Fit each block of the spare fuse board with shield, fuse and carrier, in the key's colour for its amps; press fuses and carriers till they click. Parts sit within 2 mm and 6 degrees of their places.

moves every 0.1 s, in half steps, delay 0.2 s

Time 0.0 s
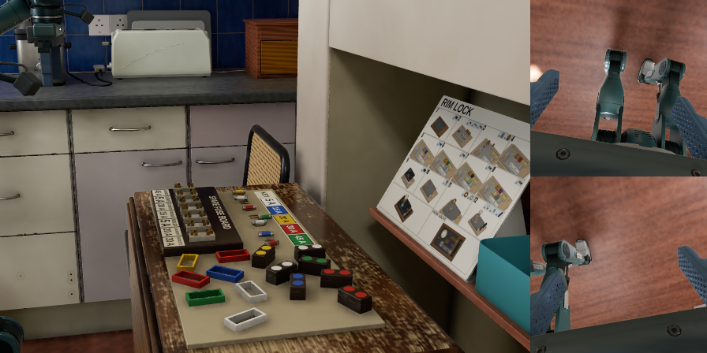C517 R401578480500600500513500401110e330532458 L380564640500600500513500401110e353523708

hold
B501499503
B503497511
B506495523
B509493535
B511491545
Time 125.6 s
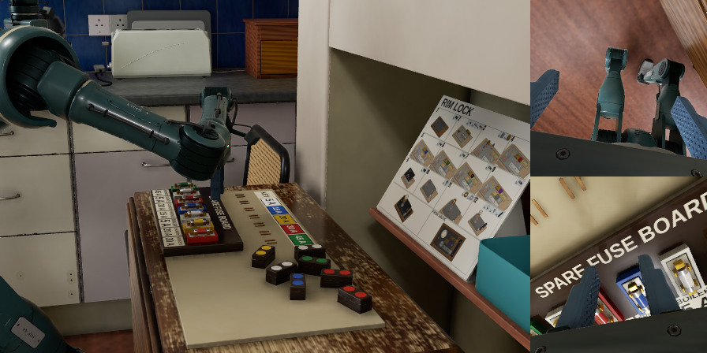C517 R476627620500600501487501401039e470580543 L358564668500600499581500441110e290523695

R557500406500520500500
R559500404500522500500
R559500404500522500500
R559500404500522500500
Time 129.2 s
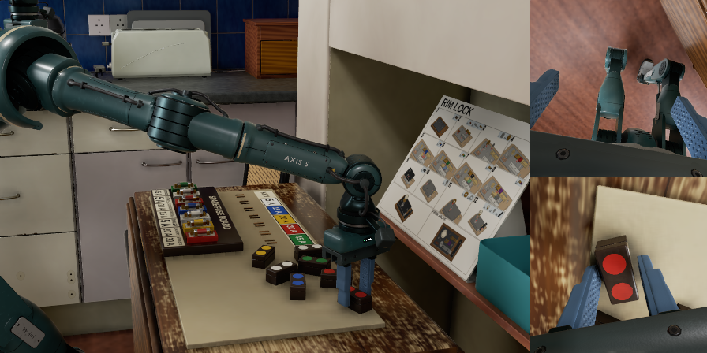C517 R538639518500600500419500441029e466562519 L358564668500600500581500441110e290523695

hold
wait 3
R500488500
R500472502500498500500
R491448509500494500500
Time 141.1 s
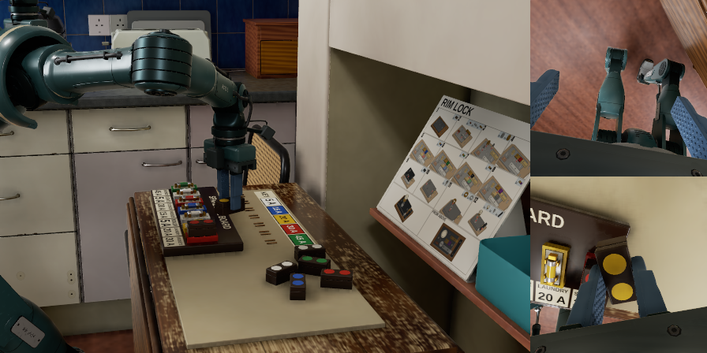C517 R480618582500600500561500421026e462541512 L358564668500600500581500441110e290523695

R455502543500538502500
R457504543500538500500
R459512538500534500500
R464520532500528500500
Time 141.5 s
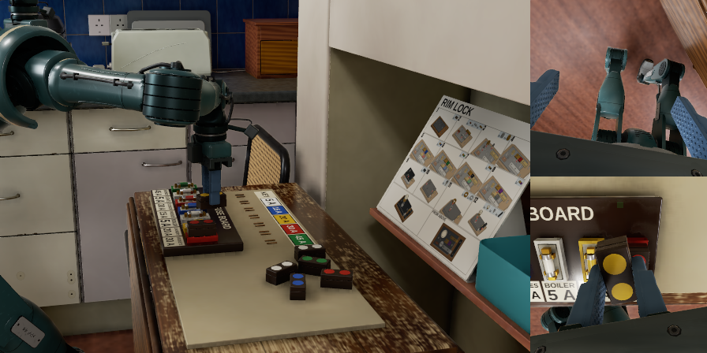C517 R470618591500600500537500407026e465556516 L358564668500600500581500441110e290523695

R477528522500518500500
R489532511500510500500
R496528504
R498518500
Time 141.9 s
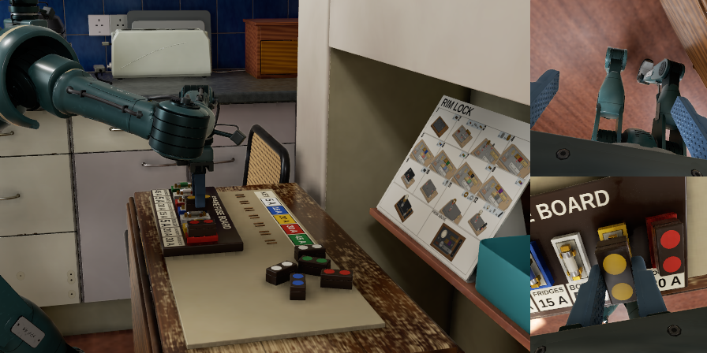C517 R465624596500600500523500403026e466567520 L358564668500600500581500441110e290523695

hold
hold
hold
R500506500
R500512500502502500500
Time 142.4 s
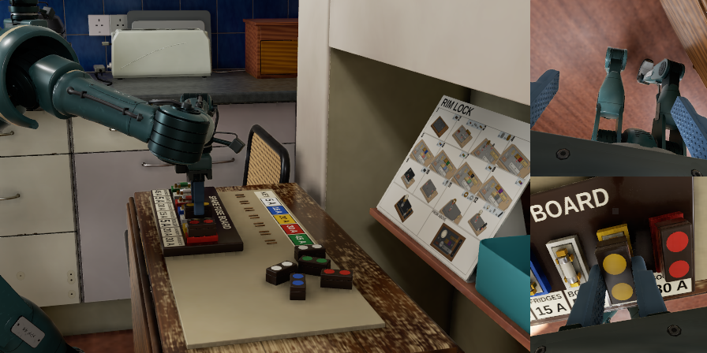C517 R465626596500600500523500403026e466568520 L358564668500600500581500441110e290523695

R500512502
R500508500
R500510500
R500512500
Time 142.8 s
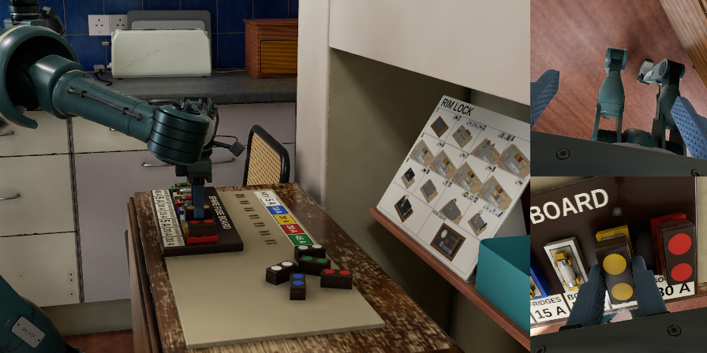C517 R465628596500600501522501402026e465568520 L358564668500600500581500441110e290523695

hold
hold
hold
R500506500
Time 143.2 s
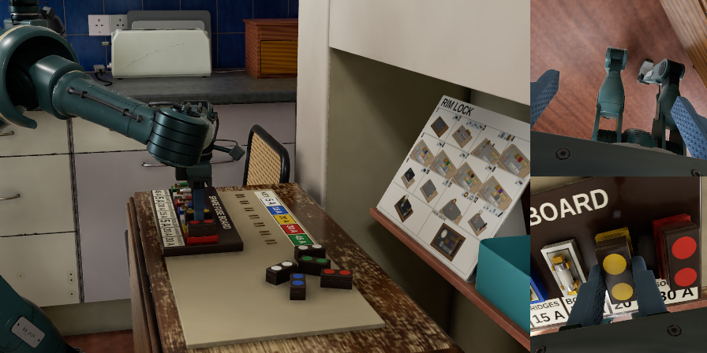C517 R465630596500600501522501402026e465569520 L358564668500600500581500441110e290523695

R500512500
R500516500
R500518500
R500520500
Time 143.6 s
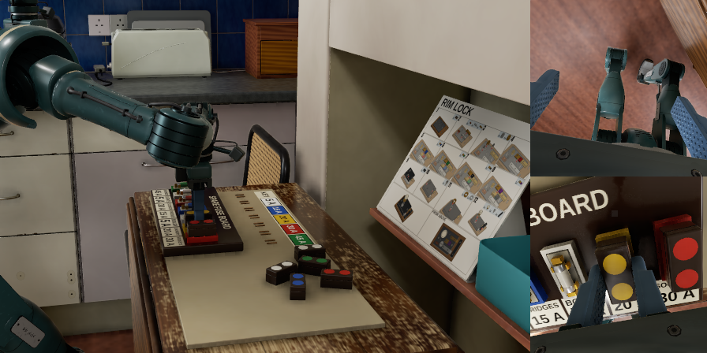C517 R465630596500600501522501402026e465569520 L358564667500600500581500441110e290523695

R500518498
R500512498
R500504498
R500502498
R500500500
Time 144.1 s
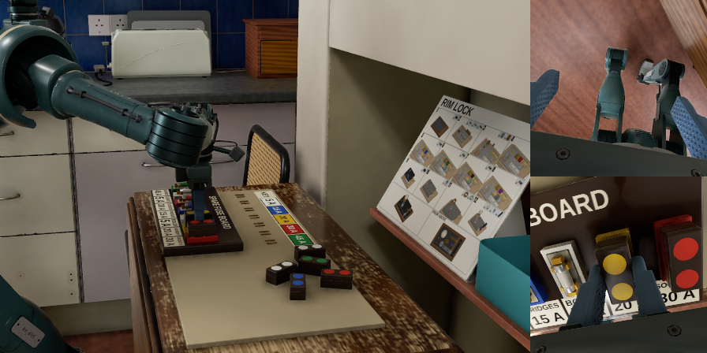C517 R465630596500600502522501402026e465569520 L358564668500600500581500441110e290523695

hold
hold
R500494500
R500488500
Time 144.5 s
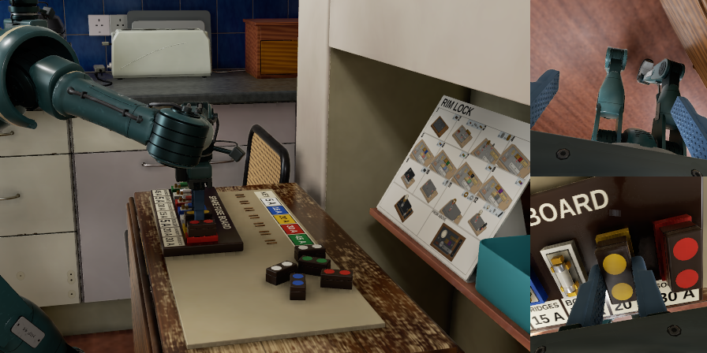C517 R465630596500600501522501402026e465569520 L358564668500600500581500441110e290523695

R500484500
R500486500
R500492500
hold
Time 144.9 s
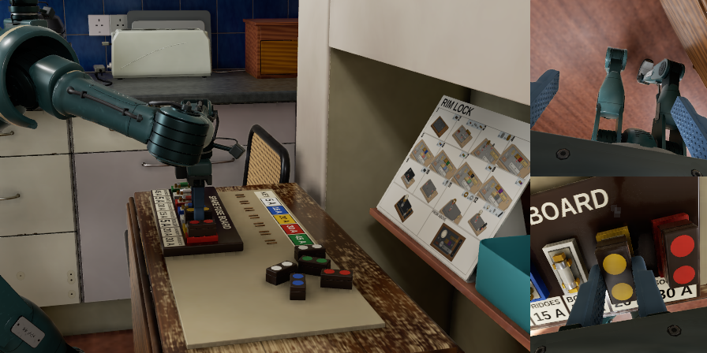C517 R465628596500600501522501402026e465568520 L358564668500600500581500441110e290523695

hold
R500502500498500500500
R500506500
R500512500
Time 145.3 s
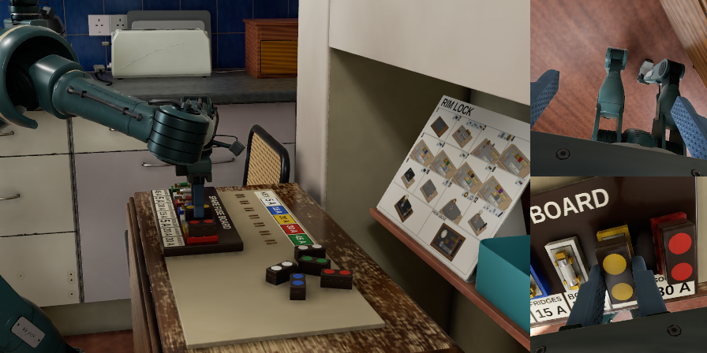C517 R465627596500600501522501402026e465568520 L358564668500600500581500441110e290523695

R500514500
hold
hold
hold
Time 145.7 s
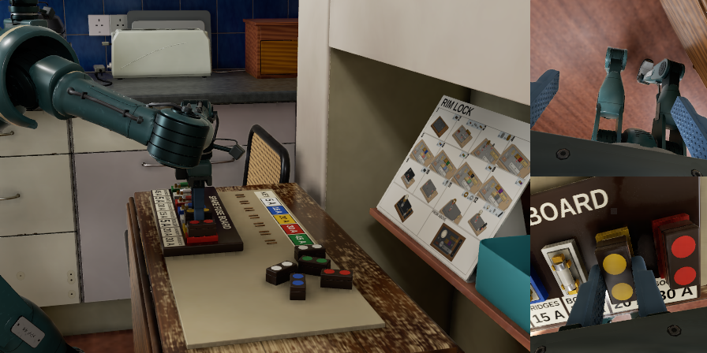C517 R465630596500600500522500402026e465569520 L358564668500600500581500441110e290523695

R500506500
R500510500
R500508500
hold
hold
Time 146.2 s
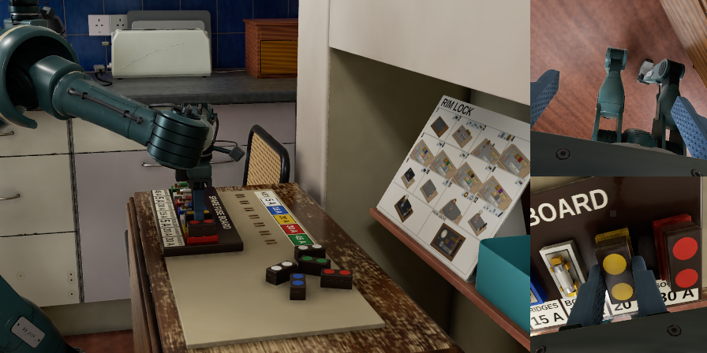C517 R465630596500600501522501402026e465570520 L358564668500600500581500441110e290523695

R500512500
R500518500
R500524500
R500530500
hold
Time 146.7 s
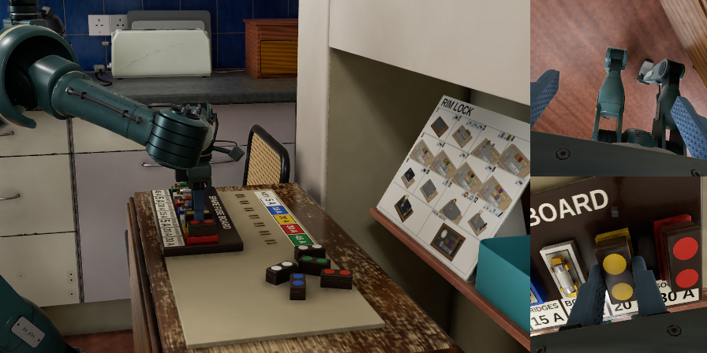C517 R465630596500600501522501402026e465570521 L358564667500600500581500441110e290523695

R500530498
hold
hold
R500536498
R500542498
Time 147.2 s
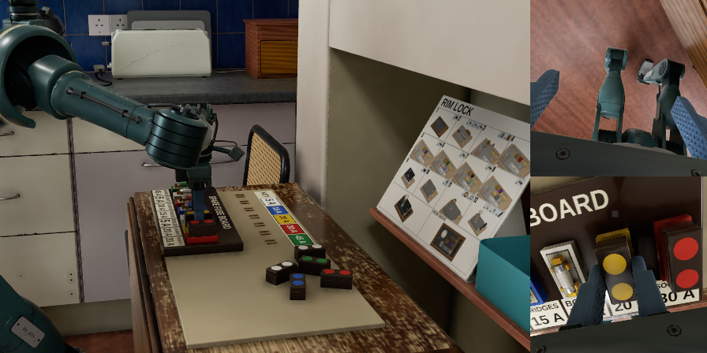C517 R465630596501600501522501402026e465570520 L357564667500600500581500441110e290523695

hold
hold
hold
R500528500
R500518500
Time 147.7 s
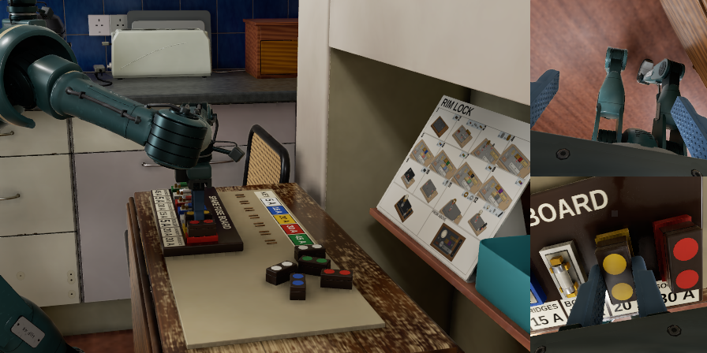C517 R465631596500600501522501402026e465570521 L357564667500600500581500441110e290523695

R500510500
R500502500
R500498500
R500496500
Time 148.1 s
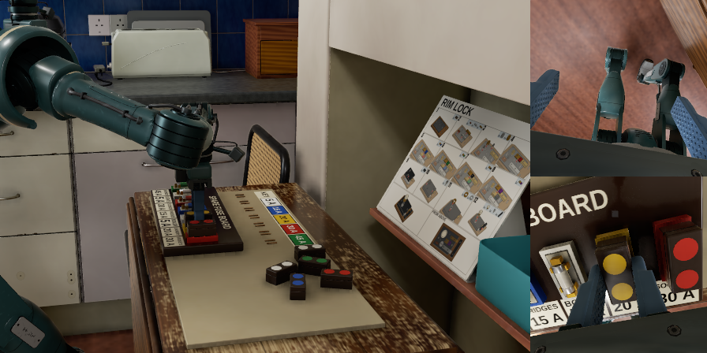C517 R465631596500600501522501402026e465570520 L358564668500600500581500441110e290523695

hold
hold
R500498500
R500500500500500500510
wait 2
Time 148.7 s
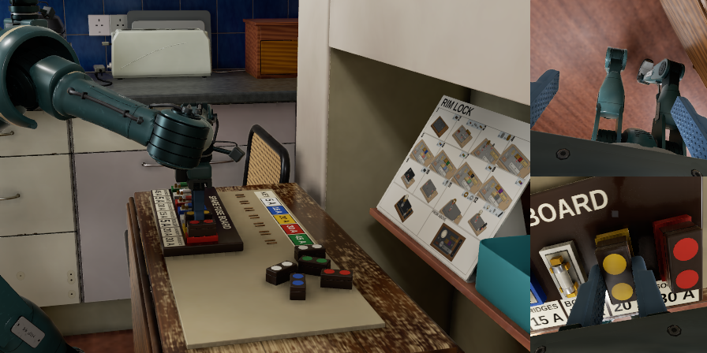C517 R465631596500600501522501402027e465569520 L358564668500600500581500441110e290523695

hold
hold
hold
R500488500
R500472498
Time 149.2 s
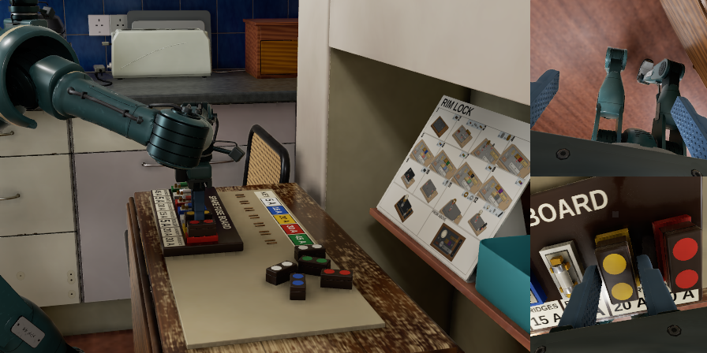C517 R465631596500600501522501402036e465569520 L358564668500600500581500441110e290523695

R501464488
R505466474
R510480451
R514496435
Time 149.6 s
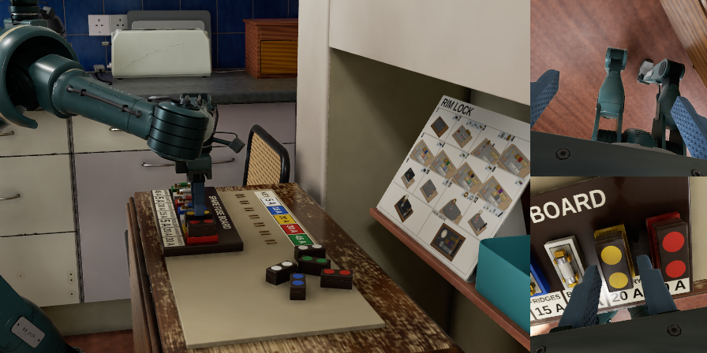C517 R465624593500600501522501402036e465562518 L358564668500600500581500441110e290523695

R512504445
R508504467
R504504484
hold
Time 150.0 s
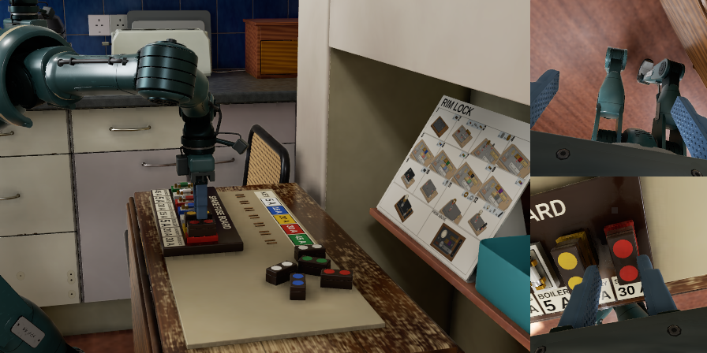C517 R467624582500600501522501402036e462540513 L358564668500600500581500441110e290523695

hold
hold
R500512500
R500524500
R500528500
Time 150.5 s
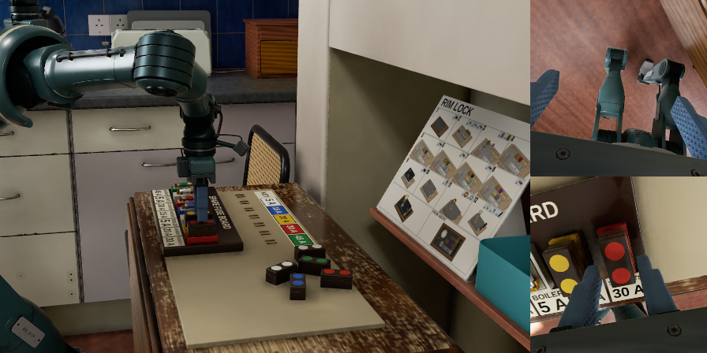C517 R468624582500600501522501402036e462539513 L358564668500600500581500441110e290523695

R500524502
R500518500500498500500
R500512500
R500506500500500500500
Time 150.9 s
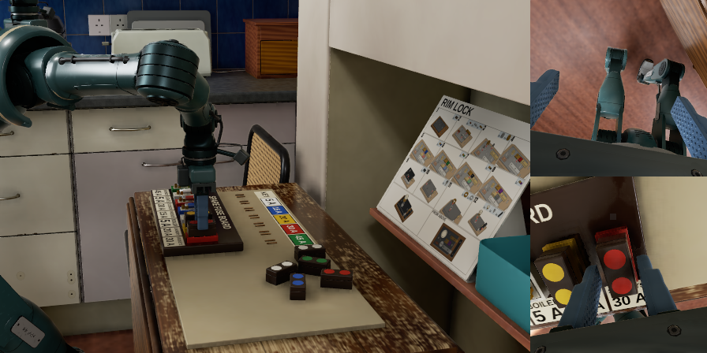C517 R468630582500600501522501402036e463544513 L358564668500600500581500441110e290523695

hold
hold
R500500500500500500464
hold
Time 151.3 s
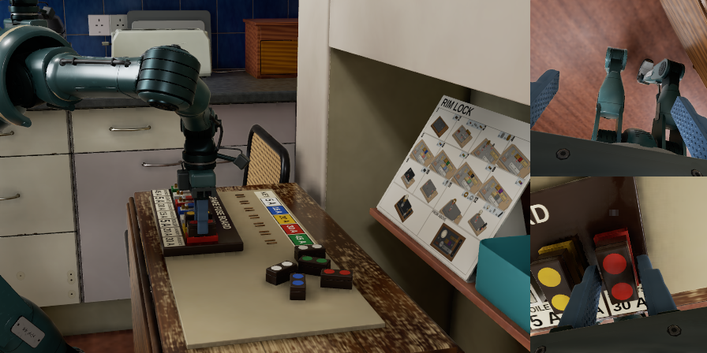C517 R468631582500600501522501403036e463544513 L358564668500600500581500441110e290523695

hold
hold
hold
hold
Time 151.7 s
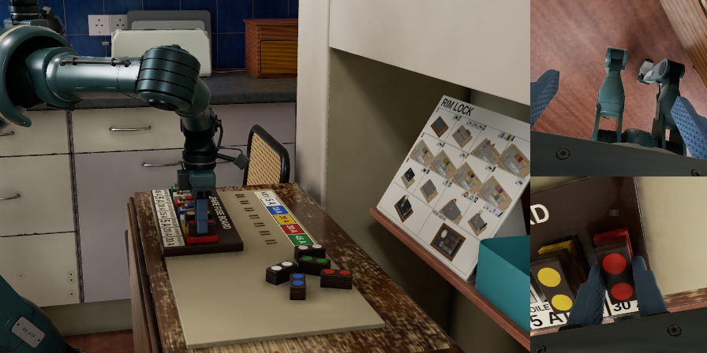C517 R468631582500600501522501403026e463544513 L358564668500600500581500441110e290523695

R500496500
R500494500
hold
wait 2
R500488500
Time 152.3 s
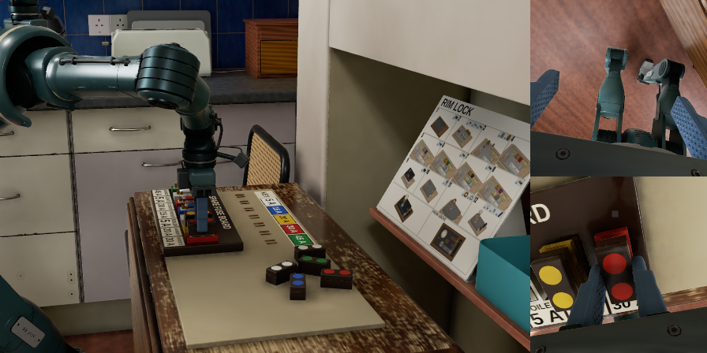C517 R468630582500600501522501403026e463544513 L358564668500600500581500441110e290523695

R500472502
R499454508
R496446518
R489456543
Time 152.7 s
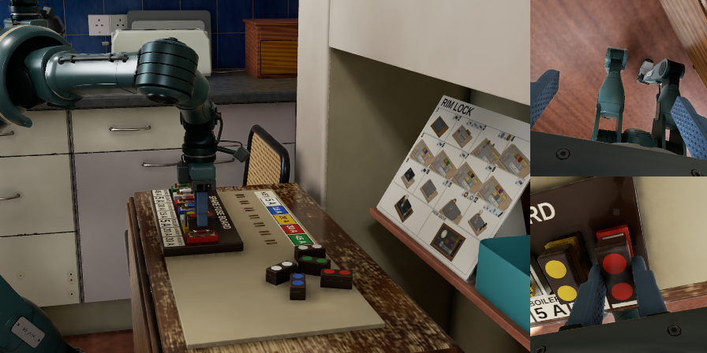C517 R468625583500600501522501403026e462541513 L358564668500600500581500441110e290523695

R482476568
R482492588e524686571
R478498602e520658607
R475498610e520606625
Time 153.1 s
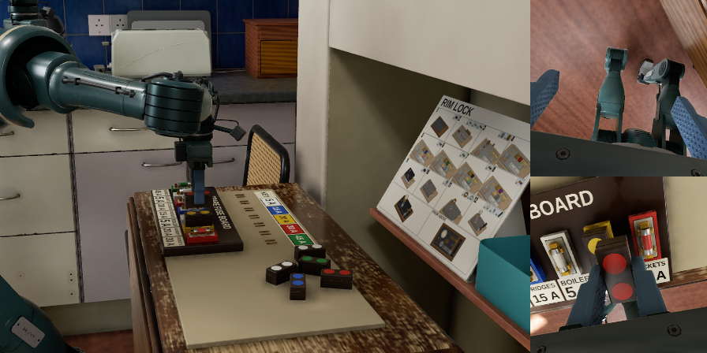C517 R465618595499600501522501402026e466566520 L358564667500600500581500441110e290523695

R473500608e518558623
R476502606e519518615
R476504606e516496607
R479510596e507496595
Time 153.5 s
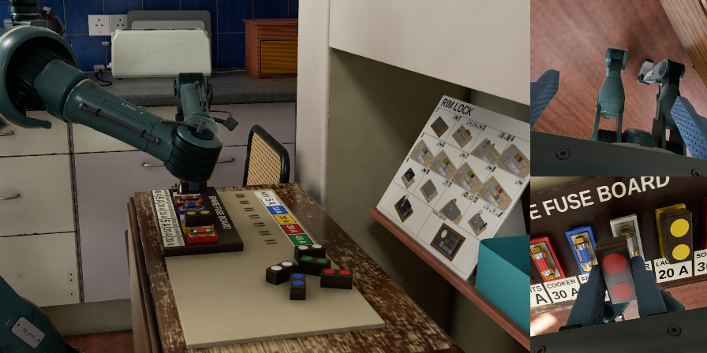C517 R459618618500600500522500403026e470580546 L358564668500600500581500441110e290523695

R482518583e497508580
R488528555e492514547
R493532529
R497526512
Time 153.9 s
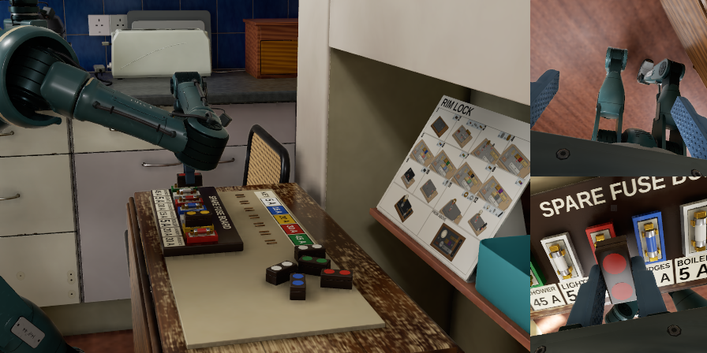C517 R455622636500600500522500403026e470581563 L358564668500600500581500441110e290523695

R500518502
hold
hold
R500500500
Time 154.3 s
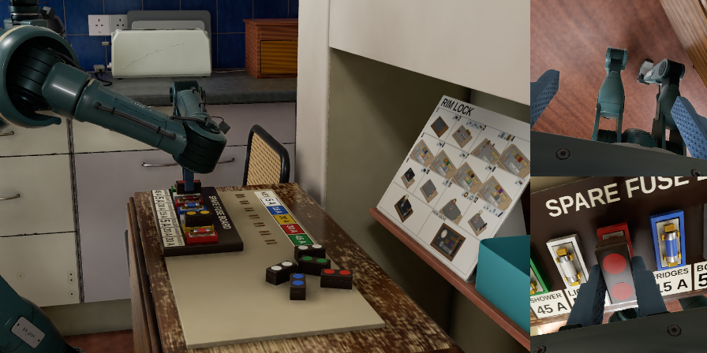C517 R455626637500600501523501403026e469583564 L358564668500600500581500441110e290523695

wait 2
R500506500
R500510500
R500512500
R500510500
R500510500
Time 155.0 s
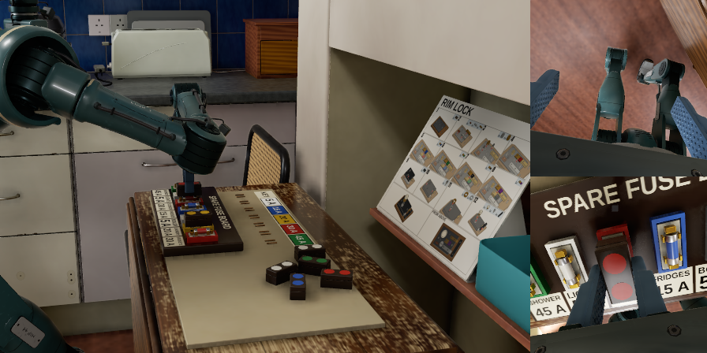C517 R455627637500600501522501403026e469584563 L358564668500600500581500441110e290523695

R500510500
R500508500
hold
hold
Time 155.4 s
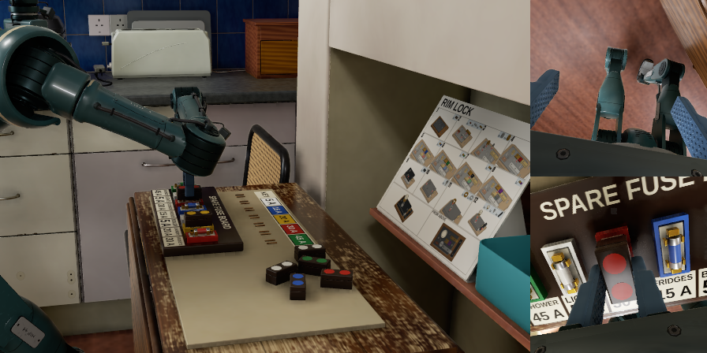C517 R455630637500600501522501403026e469584563 L358564668500600500581500441110e290523695

hold
R500504500
R500510500
R500516500
R500520500
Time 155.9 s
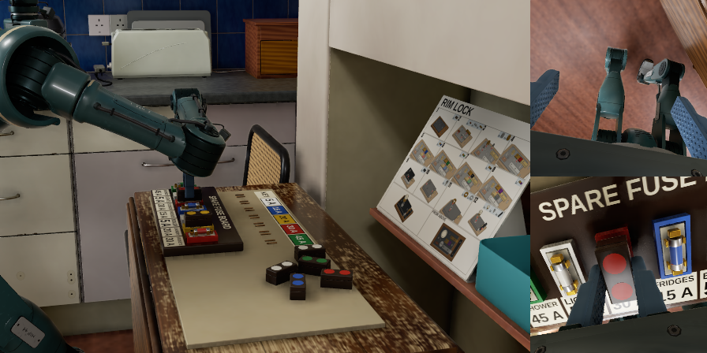C517 R455630637500600501522501403026e469585563 L358564668500600500581500441110e290523695

R500526500
R500534500
R500540500
R498546500
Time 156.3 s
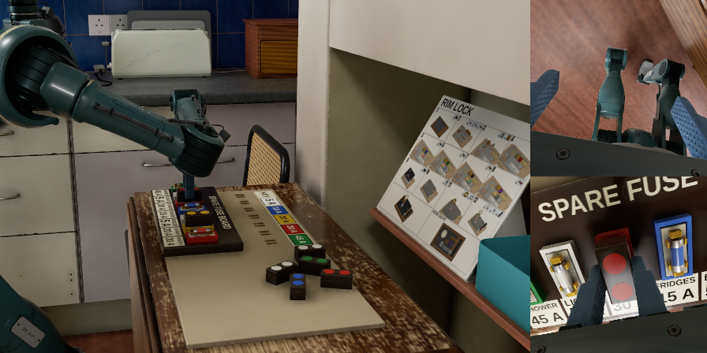C517 R455630637500600501522501403026e468585563 L358564667500600500581500441110e290523695

R500546500
R500544500
R500532500
R500520500
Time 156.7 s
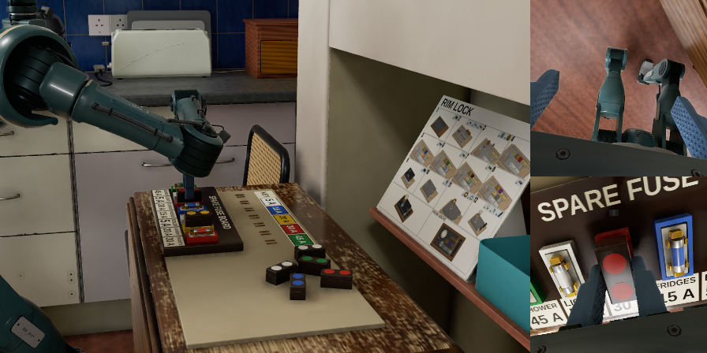C517 R455631637500600501522501403026e468585563 L357564667500600500581500441110e290523695

R500510500
R500502500
R500498500
R500496500
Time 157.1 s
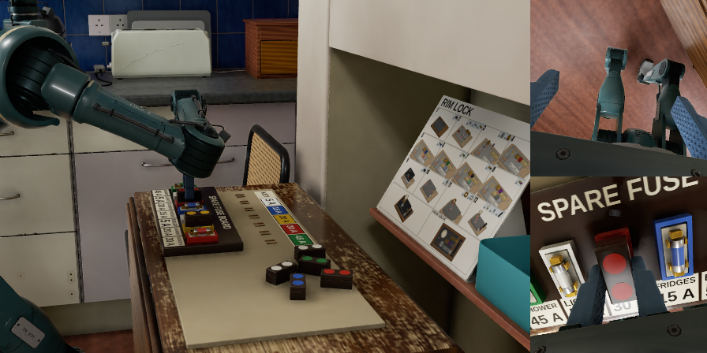C517 R455631637500600501522501403026e469585563 L358564668500600500581500441110e290523695

hold
hold
R500498500
R500500500500500500510
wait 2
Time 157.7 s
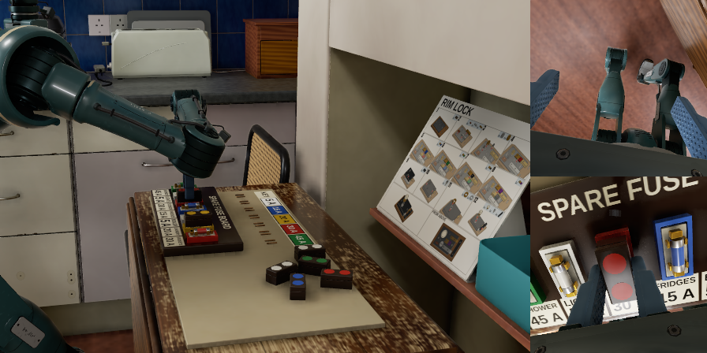C517 R455631637500600501522501403027e468585563 L358564668500600500581500441110e290523695

hold
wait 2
R500490500
R500478498
R507468491
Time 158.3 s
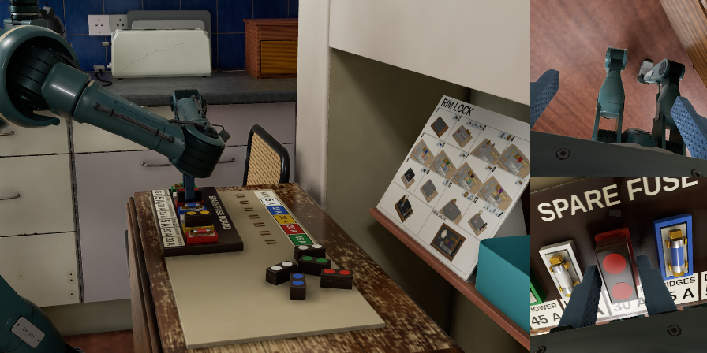C517 R455630637500600501522501403036e469585563 L358564668500600500581500441110e290523695

R517466478500502500503
R533476456500506500500
R550490437500508500500
R559500424500508500500
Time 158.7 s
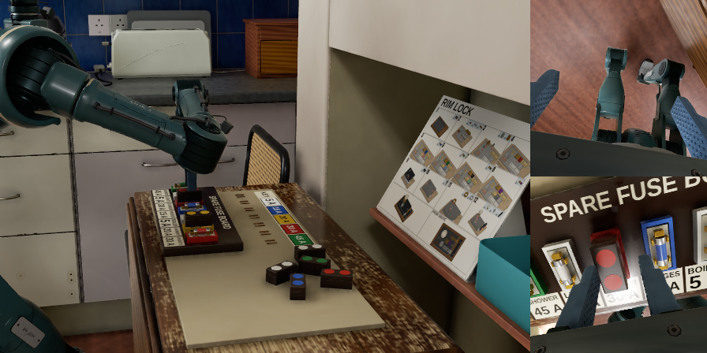C517 R459623632500600501521501402039e470581558 L358564668500600500581500441110e290523695

R564500419500508500500
R566500417500510500500
R566500417498510500500
R564500419498508500500
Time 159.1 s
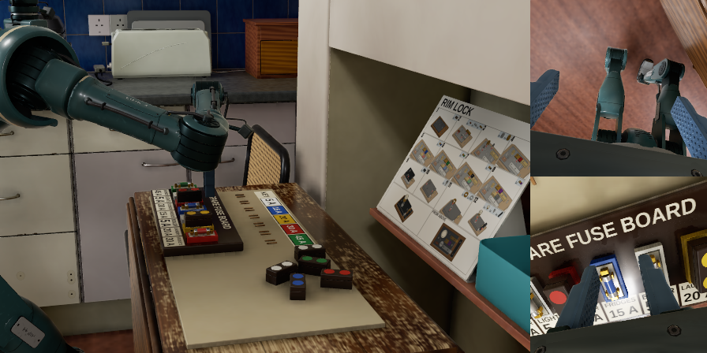C517 R472623615500600501514501401039e471574540 L358564668500600500581500441110e290523695

R564500417500508500500
R566500417500510500500
R566500417500510500500
R566500417500510500500
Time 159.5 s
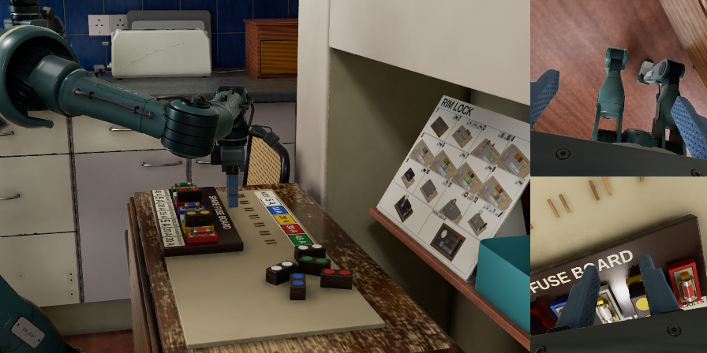C517 R486623598500600501507501400039e468564524 L358564668500600500581500441110e290523695

R564500417500508500500
R564500417500508500500
R566500417498510500500
R566500417498510500500
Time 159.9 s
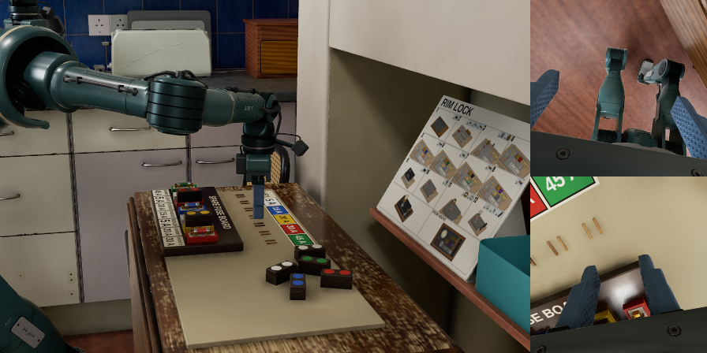C517 R500623580500600501501501400039e465552515 L358564668500600500581500441110e290523695

R564500417500510500500
R564502417500508500500
R566506417500508500500
R566516417500510500500
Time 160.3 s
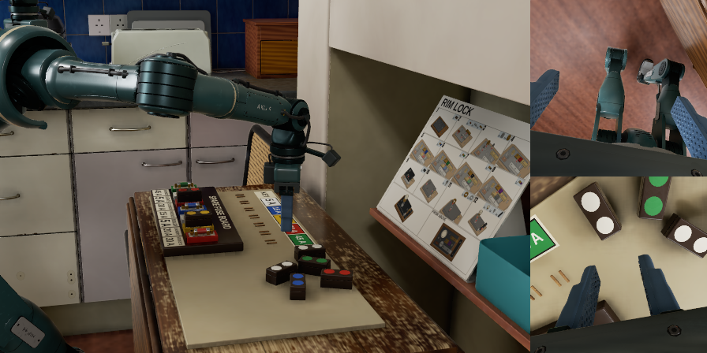C517 R514624562500600501494501400039e462547512 L358564668500600500581500441110e290523695

R564526419498510498500
R559534426498508498500
R552534438500506500500
R533526458500504500500
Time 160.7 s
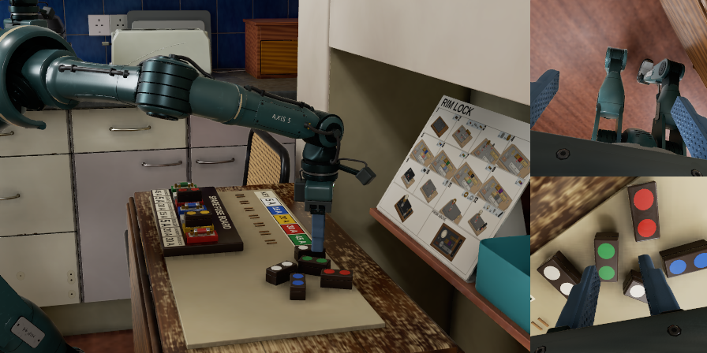C517 R528629545500600500487500401039e463550513 L358564668500600500581500441110e290523695

R517516478
R507508493
hold
hold
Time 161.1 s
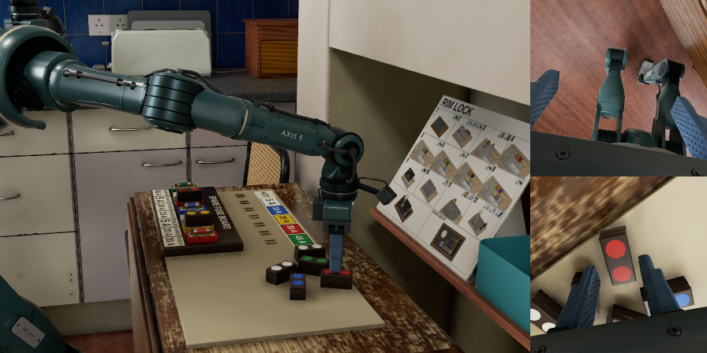C517 R532633538500600500485500401039e465554515 L358564668500600500581500441110e290523695

R500500500500502500500
hold
R500502500
R500512502
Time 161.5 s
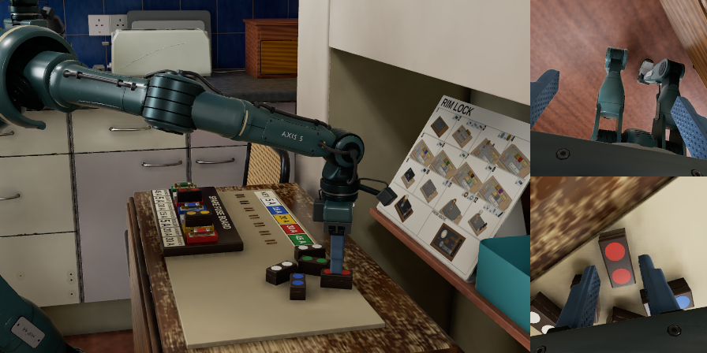C517 R532633538500600500485500401039e465554515 L358564668500600500581500441110e290523695

R500522500
R500526500
R500524498
R500518500
